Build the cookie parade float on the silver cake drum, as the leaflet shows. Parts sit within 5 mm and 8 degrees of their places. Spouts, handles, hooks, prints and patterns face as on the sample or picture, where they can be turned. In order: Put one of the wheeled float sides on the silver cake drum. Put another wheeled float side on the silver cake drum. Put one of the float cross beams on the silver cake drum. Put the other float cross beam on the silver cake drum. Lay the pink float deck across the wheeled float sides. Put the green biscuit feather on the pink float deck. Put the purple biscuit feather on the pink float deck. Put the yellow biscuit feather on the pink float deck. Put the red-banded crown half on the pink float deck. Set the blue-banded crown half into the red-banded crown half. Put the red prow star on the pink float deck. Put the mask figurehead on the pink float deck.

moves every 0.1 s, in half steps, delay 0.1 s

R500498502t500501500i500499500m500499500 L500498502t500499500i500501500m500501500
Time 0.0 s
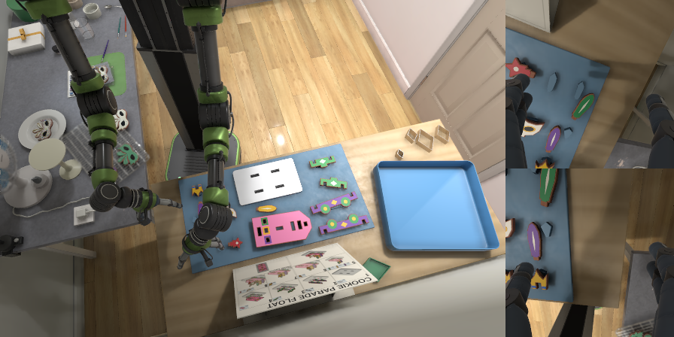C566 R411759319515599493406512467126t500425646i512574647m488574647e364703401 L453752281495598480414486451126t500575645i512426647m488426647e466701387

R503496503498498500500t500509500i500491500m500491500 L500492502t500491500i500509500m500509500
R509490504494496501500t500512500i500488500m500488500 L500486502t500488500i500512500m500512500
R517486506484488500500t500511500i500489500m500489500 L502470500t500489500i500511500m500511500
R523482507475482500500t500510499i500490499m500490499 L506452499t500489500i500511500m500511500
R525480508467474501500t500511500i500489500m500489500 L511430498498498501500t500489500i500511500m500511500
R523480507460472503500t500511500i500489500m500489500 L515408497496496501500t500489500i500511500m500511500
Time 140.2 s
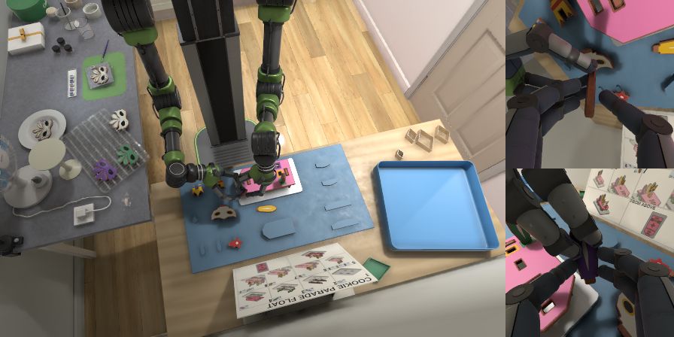C566 R483757338581539456454496411022t500477646i512517647m488516647e410739431 L490750336445579473580542458020t500519646i512482647m488482647e513734437

hold
Lt500495500i500505500m500505500
hold
Lt500495500i500505500m500505500
Lt500495500i500505500m500505500
Lt500495500i500505500m500505500
Lt500499500i500505500m500505500
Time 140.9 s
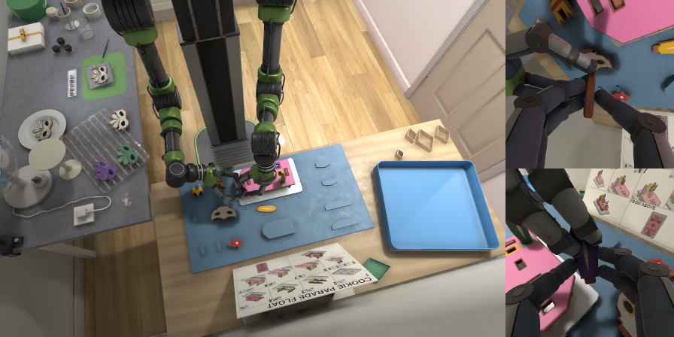C566 R483757338581539456454496411022t500477646i512517647m488516647e410739431 L490750336445579473580542458008t500513646i512488647m488488647e513734437

Lt500497499i500502499m500502499
Lt500494497i500504498m500503498
Lt500493497i500503498
Lt500493497i500504498m500504498
Lt500494498
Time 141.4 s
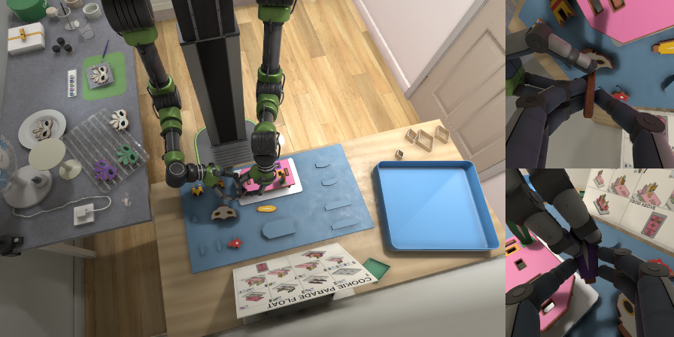C566 R483757338581539456454496411022t500477646i512517647m488516647e410739431 L490750336445579473580542458006t500512645i512488647m488489647e513734437

Li500505498
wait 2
R500498502t500502499i500498499m500498499
Rt500501500i500499500m500499500
R497498503t500499500i500502500m500502500
R497496503t500497500i500503500m500503500
R493496504t500496500i500504500m500504500
R488492507t500493500i500509500m500510500
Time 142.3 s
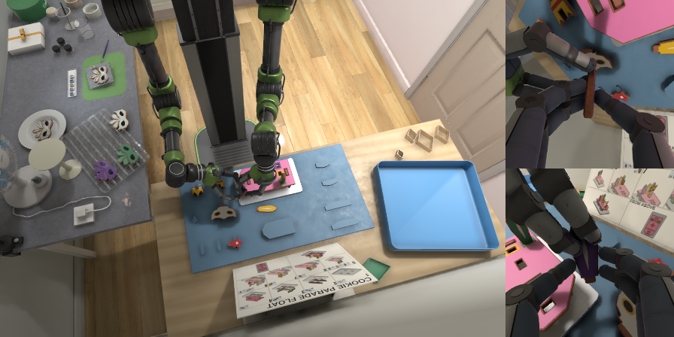C566 R483757338581539456454496411028t500474646i512520647m488518647e410739431 L490750336445579473580542458006t500512646i512488647m488489647e513734437

R476488515t500497500
R466482521t500500499
R466482521i500502499
R471486518t500501500
R483490512
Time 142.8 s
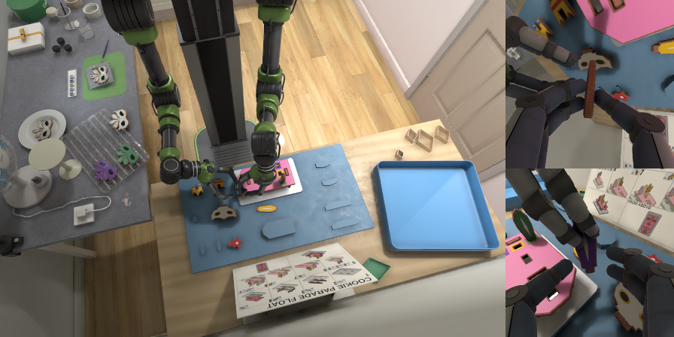C566 R477754341581540456454496411038t500472645i512527647m488527647e409739434 L490750337445579473580542458006t500512646i512488647m488489647e513734437

hold
hold
hold
L509498512499496498500
L519498525499492498500
L533498543498484491500
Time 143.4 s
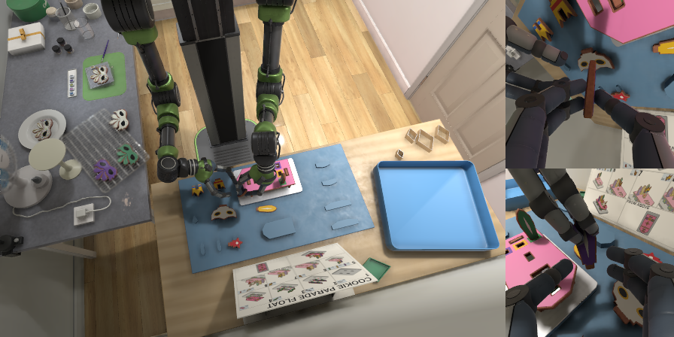C566 R476754341581539456454496411038t500472646i512527646m488527647e409739435 L490750337445579473581542459006t500512646i512488647m488489647e513735439

L546496558499476485500
L556496570499466477500
L561496576500460473500
L564496578500456471500
L564498580500454471500
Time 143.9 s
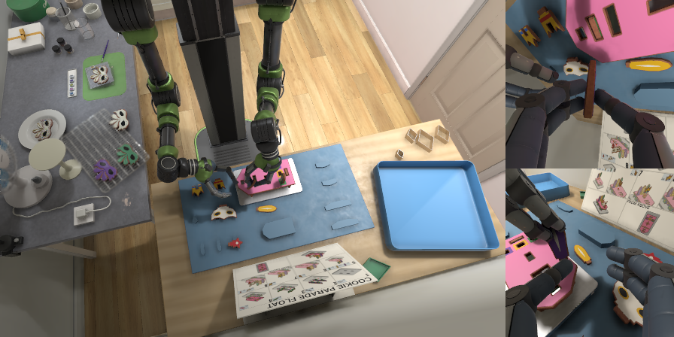C566 R476754341581539456454496411038t500472646i512527646m488527647e409739435 L500750348461584463592531475006t500512646i512488646m488489647e513738451

L566498581502454472500
L566500581502454472500
L564502578502454472500
L563506576502456472500
L558510569504460474500
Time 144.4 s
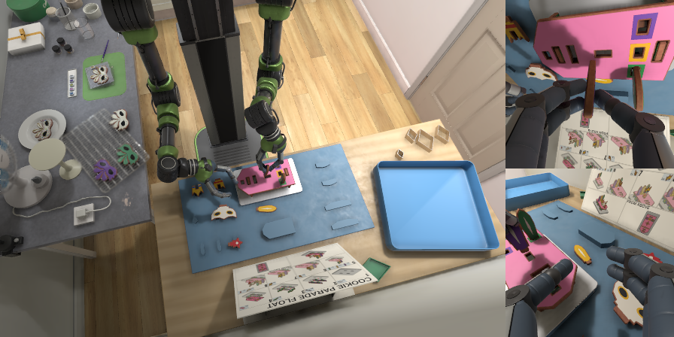C566 R476754341581539456454496411038t500472646i512527646m488527647e409739435 L513750363490589456599513505006t500512646i512488647m488489647e514739462

L550514561505468479500
L535518543
L520516527504488493500
L509512512
hold
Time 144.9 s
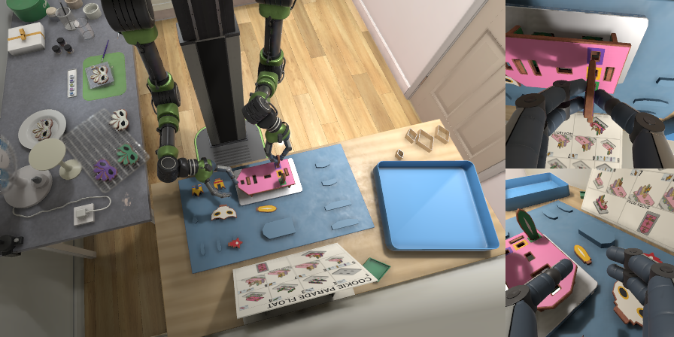C566 R476754341581539456454496411038t500472646i512527646m488527647e409739435 L522753372508591458598502522006t500512646i512488647m488489647e515739468

L501502502500500500500
hold
hold
hold
L500500502
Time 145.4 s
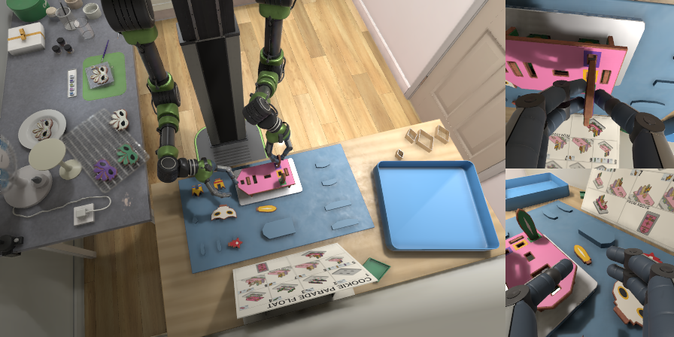C566 R476754341581539456454496411038t500472646i512527646m488527647e409739435 L522754372508591459597502523006t500512646i512488647m488489647e515739469

L500502502500502500500
L500504502
L500508502500504500500
L500510502
L500512502500504500500
L500512502
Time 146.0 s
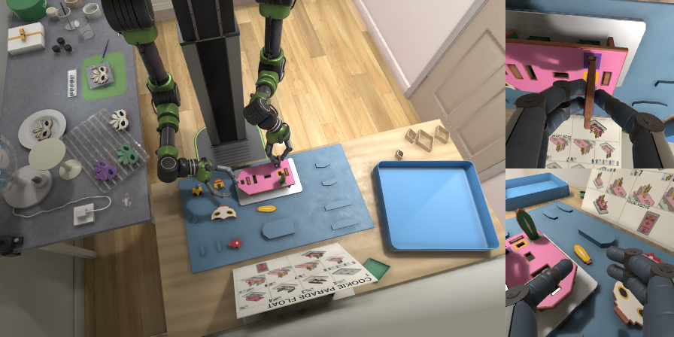C566 R476754341581539456454496411038t500472646i512527646m488527647e409739435 L522756372507591459598502521006t500512646i512488647m488489647e516739470

L500510502
hold
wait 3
L500500502
L500502502
L500506502
